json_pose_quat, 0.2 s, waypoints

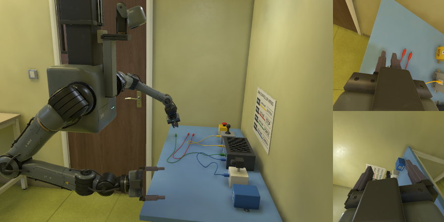R 362 -196 201, 99 15 4, 10 -45 -89, 94. L 324 816 91, 14 63 -77, 96 10 26, 18. Base. Camera 476 -1043 720, -12 96 -27, 99 13 2
{"right": {"position": [0.362, -0.196, 0.201], "rotation": [0.420, -0.618, 0.316, -0.585], "gripper": 0.094}, "left": {"position": [0.324, 0.816, 0.091], "rotation": [0.155, -0.599, -0.724, -0.304], "gripper": 0.018}, "base": [0.000, 0.000, 0.000]}

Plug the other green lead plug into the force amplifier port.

{"right": {"position": [0.363, -0.197, 0.201]}, "left": {"position": [0.321, 0.816, 0.067], "rotation": [0.123, -0.583, -0.730, -0.336]}}
